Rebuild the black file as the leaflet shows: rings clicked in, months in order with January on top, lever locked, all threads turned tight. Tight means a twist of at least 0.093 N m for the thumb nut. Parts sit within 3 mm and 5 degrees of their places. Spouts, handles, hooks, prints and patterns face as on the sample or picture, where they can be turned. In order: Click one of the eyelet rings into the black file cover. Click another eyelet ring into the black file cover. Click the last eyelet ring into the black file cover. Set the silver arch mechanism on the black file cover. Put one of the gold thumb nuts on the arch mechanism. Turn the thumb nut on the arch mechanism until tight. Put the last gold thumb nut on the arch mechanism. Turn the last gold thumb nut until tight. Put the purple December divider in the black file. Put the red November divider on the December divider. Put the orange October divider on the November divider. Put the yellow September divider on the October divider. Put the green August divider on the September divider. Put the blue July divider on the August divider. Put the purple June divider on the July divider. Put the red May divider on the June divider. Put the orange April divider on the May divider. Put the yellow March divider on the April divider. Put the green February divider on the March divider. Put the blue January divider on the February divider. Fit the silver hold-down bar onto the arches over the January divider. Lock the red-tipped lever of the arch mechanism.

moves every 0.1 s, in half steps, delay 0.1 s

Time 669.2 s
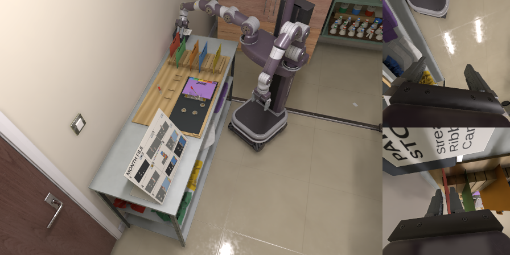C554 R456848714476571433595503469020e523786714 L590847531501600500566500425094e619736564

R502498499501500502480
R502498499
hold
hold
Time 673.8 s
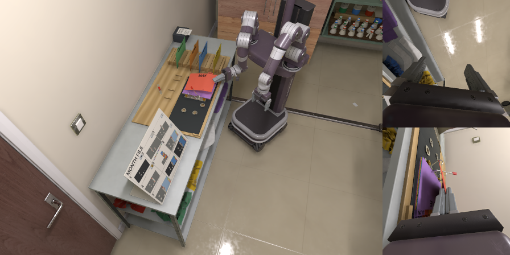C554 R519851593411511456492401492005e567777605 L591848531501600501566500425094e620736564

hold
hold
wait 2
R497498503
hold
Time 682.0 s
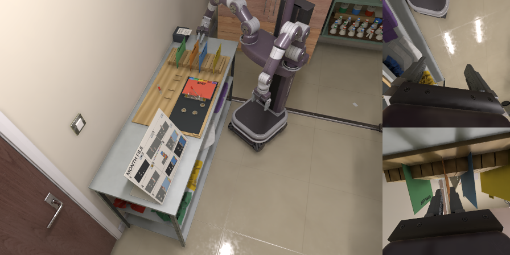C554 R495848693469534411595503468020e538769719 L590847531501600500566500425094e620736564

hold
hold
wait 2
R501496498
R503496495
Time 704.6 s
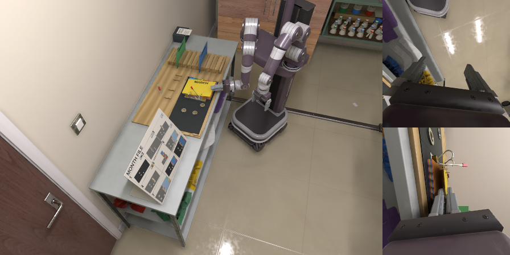C554 R514861585401510496490401492009e574787597 L591848531501600501566500425094e620736564

R547498517
R548492521502498499500
R516466525509494502500
R476436530514488506500
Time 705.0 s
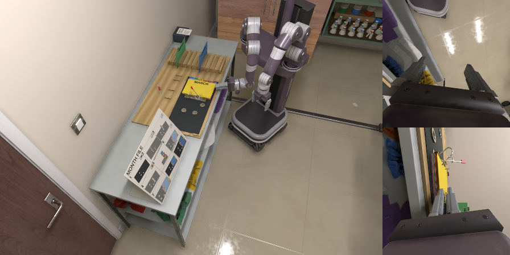C554 R522860588401510496490401492009e581786597 L591848531501600501566500425094e620736564

R447422539521484508500
R434418544526480509500
R429418548528480509500
R430422552528480510511
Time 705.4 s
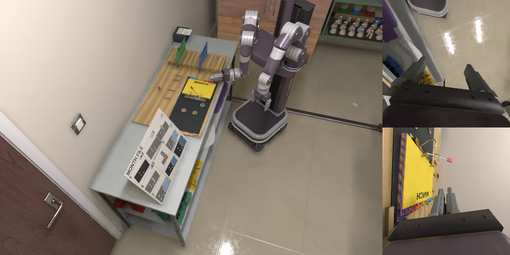C554 R512843596402507483498403474009e571773603 L590848531501600501566500425094e620736564

R431424556528480510500
R432424560529480512500
R436424565531480512500
R439428568531480512500
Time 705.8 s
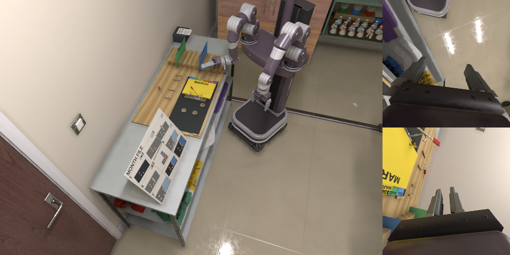C554 R497828607405505470509411455020e553758619 L591848531501600501566500425094e620736564

R444432573529480512500
R447434576529480512500
R453438581531478514500
R456442586531478514500
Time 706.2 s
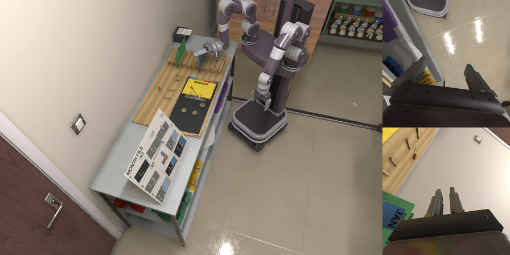C554 R485814622410505457524424439020e543744646 L590847531501600501566500425094e620736564

R462448590531478514500
R465454594531476512500
R472462596529476512500
R477470599529476514500
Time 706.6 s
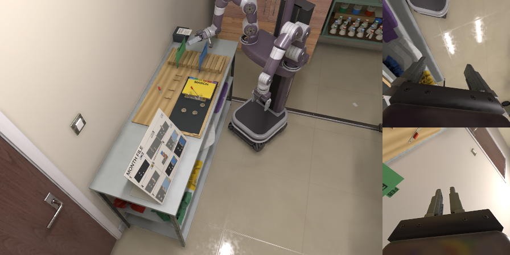C554 R478805638416507446540440431020e546734669 L590847531501600501566500425094e620736564

R482478601529476514500
R484486603529476512500
R488498601527474513500
R492508600527472513500
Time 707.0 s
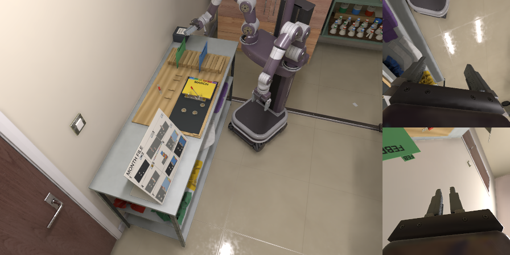C554 R473800663428513432560462429020e548733684 L590847531501600501566500425094e620736564

R496518599525472514500
R500528598525472514500
R502544591522470512500
R503556587522470512500
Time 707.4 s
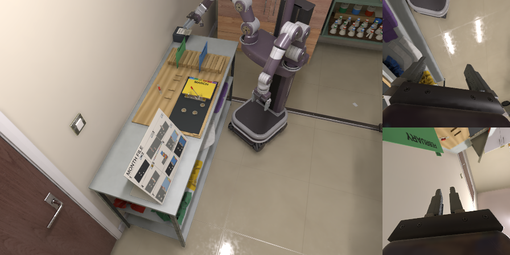C554 R472804681440519422575479437020e543741699 L590847531501600501566500425094e620736564

R500570577522470512500
R499584567520472511500
R498598549517474509500
R496606530515476508500
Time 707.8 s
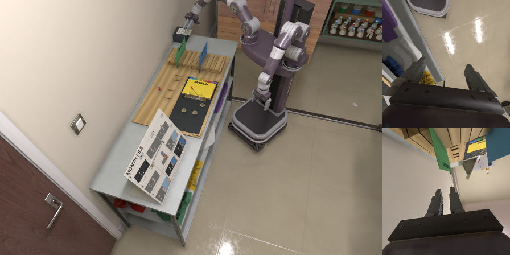C554 R471821701458529414589496455020e536759713 L590847531501600500566500425094e620736564

R493610506510480505500
R490604488507486504500
R490580480505494503500
R494550481502498501500
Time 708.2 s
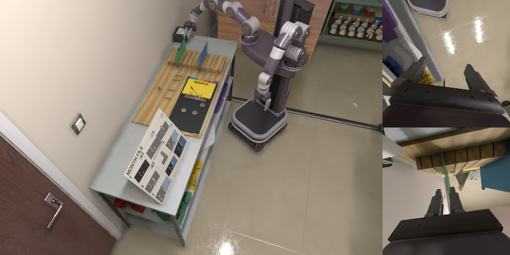C554 R470843703469534411595503468020e530780718 L590847531501600500566500425094e620736564

R498524486
hold
hold
hold
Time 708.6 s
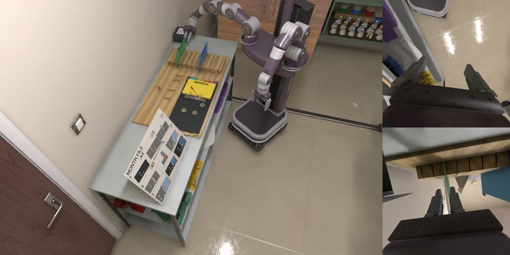C554 R469848701469534411595503468020e528785718 L590847531501600500566500425094e620736564

hold
hold
R503496495
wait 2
R504498499
